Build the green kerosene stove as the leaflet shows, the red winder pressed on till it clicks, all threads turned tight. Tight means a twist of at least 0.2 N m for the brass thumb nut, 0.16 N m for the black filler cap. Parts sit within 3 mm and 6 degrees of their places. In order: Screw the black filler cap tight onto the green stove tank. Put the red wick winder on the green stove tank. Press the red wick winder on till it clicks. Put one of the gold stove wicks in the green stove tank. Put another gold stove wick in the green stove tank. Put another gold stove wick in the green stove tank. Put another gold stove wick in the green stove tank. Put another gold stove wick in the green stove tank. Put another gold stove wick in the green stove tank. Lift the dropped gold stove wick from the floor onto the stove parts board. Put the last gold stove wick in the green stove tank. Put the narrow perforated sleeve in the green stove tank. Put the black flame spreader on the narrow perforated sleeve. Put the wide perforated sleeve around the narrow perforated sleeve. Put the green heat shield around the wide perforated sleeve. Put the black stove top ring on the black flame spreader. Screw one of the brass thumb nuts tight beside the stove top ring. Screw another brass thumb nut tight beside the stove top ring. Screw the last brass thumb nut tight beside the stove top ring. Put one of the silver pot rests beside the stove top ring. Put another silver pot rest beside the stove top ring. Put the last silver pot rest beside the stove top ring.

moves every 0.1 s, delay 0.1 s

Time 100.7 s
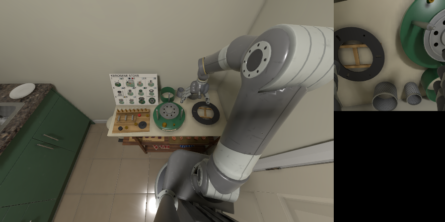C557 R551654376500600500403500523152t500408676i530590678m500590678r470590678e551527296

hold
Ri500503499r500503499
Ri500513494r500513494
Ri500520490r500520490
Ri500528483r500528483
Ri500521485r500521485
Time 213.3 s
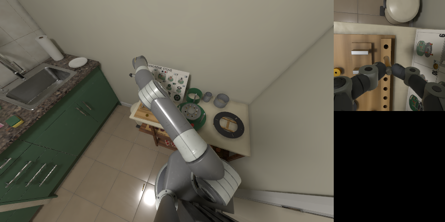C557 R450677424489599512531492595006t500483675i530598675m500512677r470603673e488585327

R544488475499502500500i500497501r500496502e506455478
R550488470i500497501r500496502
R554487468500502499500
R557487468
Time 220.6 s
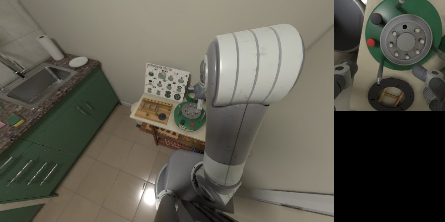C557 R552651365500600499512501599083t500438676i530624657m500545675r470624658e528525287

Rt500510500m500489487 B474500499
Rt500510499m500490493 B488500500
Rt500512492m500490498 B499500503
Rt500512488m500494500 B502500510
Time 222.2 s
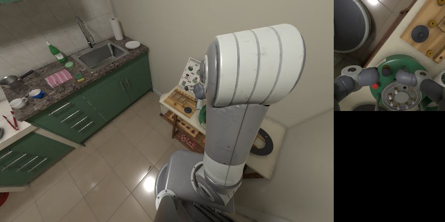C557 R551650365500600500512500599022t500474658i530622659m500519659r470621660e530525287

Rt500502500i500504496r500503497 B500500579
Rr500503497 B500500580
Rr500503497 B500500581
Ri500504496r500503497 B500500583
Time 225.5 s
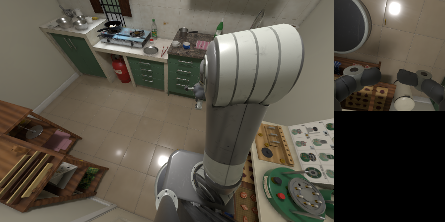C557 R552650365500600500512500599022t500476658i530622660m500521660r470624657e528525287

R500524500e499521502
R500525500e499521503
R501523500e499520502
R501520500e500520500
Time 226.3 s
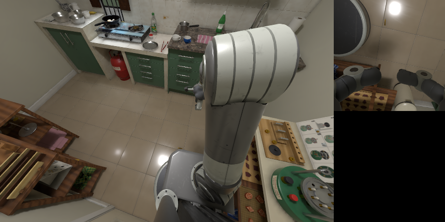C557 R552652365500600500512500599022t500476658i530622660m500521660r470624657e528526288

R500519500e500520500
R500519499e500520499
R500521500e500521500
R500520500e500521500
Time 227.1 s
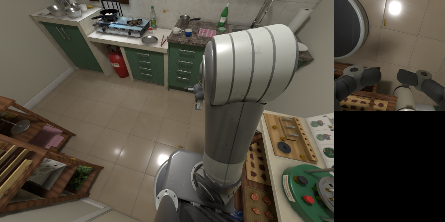C557 R552652365500600500512500599022t500476658i530622660m500521660r470624657e528526288

R500519500e500520499
R500521500e500520500
R500521500e500520500
R500520500e500520500
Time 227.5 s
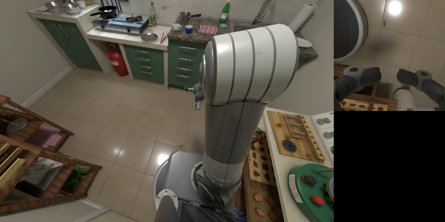C557 R551652365500600500512500599022t500476658i530622660m500521660r470624657e528526288

R500519500e500520499
R500520500e500521500
R500520500e500520499
R501521500e500520500
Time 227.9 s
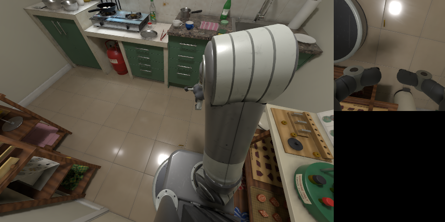C557 R551652365500600500512500599022t500476658i530622660m500521660r470624657e528526288

R501520500e500520499
R500520500e500520499
R500520500e500520499
R500520500e500520499
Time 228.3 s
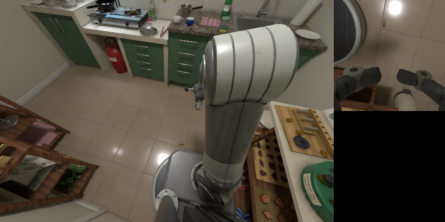C557 R552652365500600500512500599022t500476658i530622660m500521660r470624657e528526288

R500521500e500520500
R500520500e500520500
R500520500e500520500
R500519500e500520499
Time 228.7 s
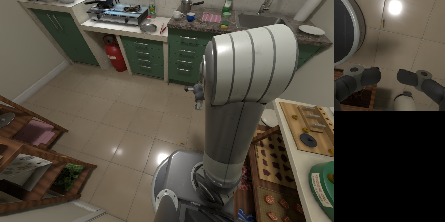C557 R552652365500600500512500599022t500476658i530622660m500521660r470624657e528526288

R500520499e500520499
R500520500e500520500
R500520500e500520500
R500519500e500520499
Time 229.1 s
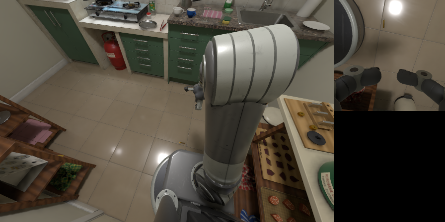C557 R552652365500600500512500599022t500476658i530622660m500521660r470624657e528526288

R500517500e501519498
R500515500e502518497
R500512500e501515497
R500508500e500510499
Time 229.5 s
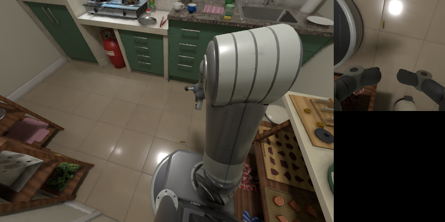C557 R552650365500600500512500599022t500476658i530622660m500521660r470624657e528526287

R500505500e500505500
hold
hold
hold
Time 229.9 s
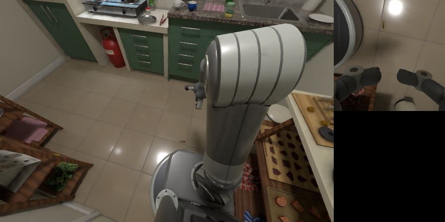C557 R552650365500600500512500599022t500476658i530622660m500521660r470624657e528525287

R500502500
R500506500e500506500
R500512500e500512500
R500516500e500517499
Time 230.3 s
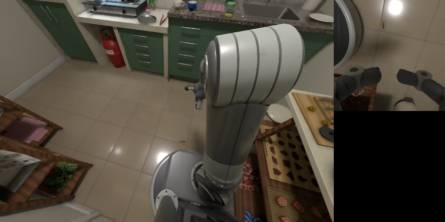C557 R552650365500600500512500599022t500476658i530622660m500521660r470624657e528524287

R500520500e500520500
R500525500e499522502
R500526500e499522503
R500524500e499521502
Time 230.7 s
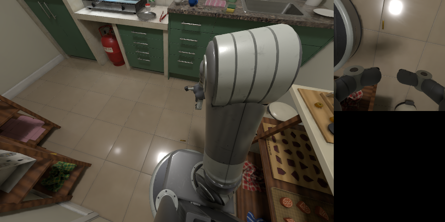C557 R552651365500600500512500599022t500476658i530622660m500521660r470624657e528524288

R500520500e500520500
R500520500e500520499
R500520500e500520499
R501521499e500520500
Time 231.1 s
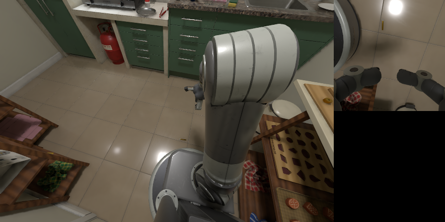C557 R551652365500600500512500599022t500476658i530622660m500521660r470624657e528524288

R501520500e500520500
R500520500e500520500
R500520500e500520500
R500520500e500520500
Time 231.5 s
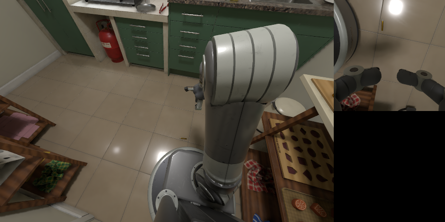C557 R552652365500600500512500599022t500476658i530622660m500521660r470624657e528525288

R500520500e500520500
R500519500e500520499
R500519500e500520499
R500520500e500520500
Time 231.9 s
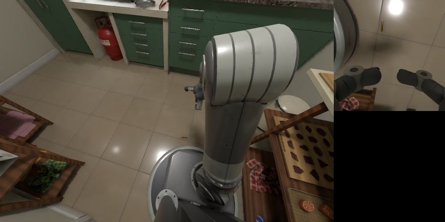C557 R552652365500600500512500599022t500476658i530622660m500521660r470624657e528524288

R500520500e500520500
R500519500e500520499
R500516500e501519497
R500512500e502516496
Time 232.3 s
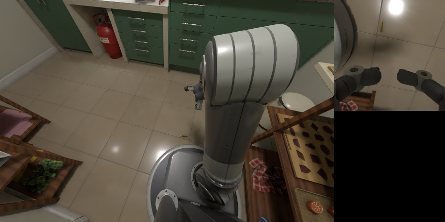C557 R552651365500600500512500599022t500476658i530622660m500521660r470624657e528525288

R500506500e501509498
R500502500
hold
hold
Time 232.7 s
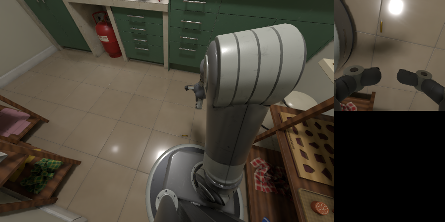C557 R552650365500600500512500599022t500476658i530622660m500521660r470624657e528525287

hold
R499513498
R498527495
R498543493
R497554491501501500500
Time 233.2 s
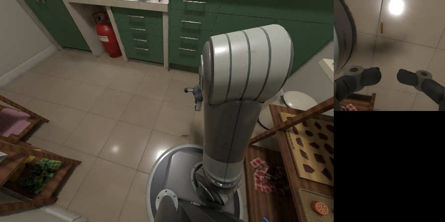C557 R551656364500600499512501599022t500476658i530622660m500521660r470624657e527526290

R497562490
R497562490
R497562490502501500500
R497561490e502527538
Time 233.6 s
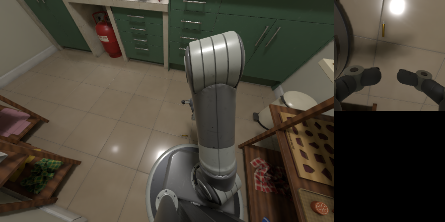C557 R550682360500600499513500599022t500476658i530622660m500521660r470624657e523535305

R497561489e509530540
R496562489
R497560490502501500500
R497558492
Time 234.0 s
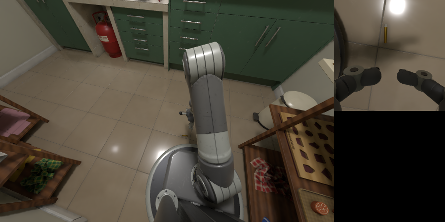C557 R548712355500600501514499599022t500476658i530622660m500521660r470624657e530553327

R497555494
R497552496
R498548497
R499546499
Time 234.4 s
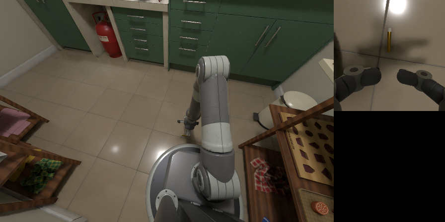C557 R547734352501600501514498599022t500476658i530622660m500521660r470624657e544567339

R499543500
R499539500
R500533500
R500526500
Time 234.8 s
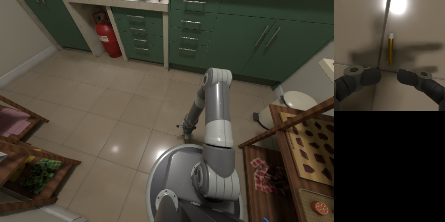C557 R547753352501600502514498599022t500476658i530622660m500521660r470624657e556585346

R501515500
hold
hold
hold
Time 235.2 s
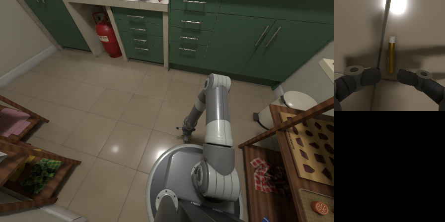C557 R547760352500600502514498599022t500476658i530622660m500521660r470624657e559593348

R499508502
R498517504500499500500
R497521503e501522504
R498520503501499500500
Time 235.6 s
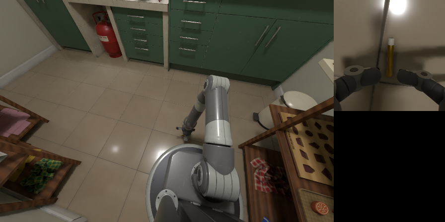C557 R546764352500600502514498599022t500476658i530622660m500521660r470624657e559597349

R499517502
R500514500
R500510500
R500507500
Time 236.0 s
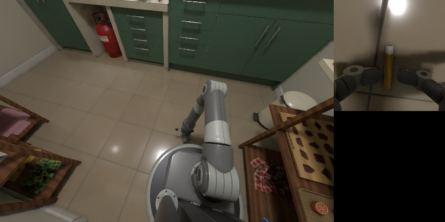C557 R546772353500600503513497599022t500476658i530622660m500521660r470624657e561605350

hold
R500501500
hold
hold
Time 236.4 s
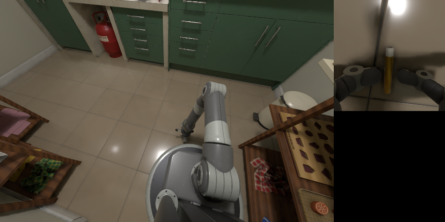C557 R546774353500600503513497599022t500476658i530622660m500521660r470624657e561607350

R500501500
R500502500
R500502500
hold
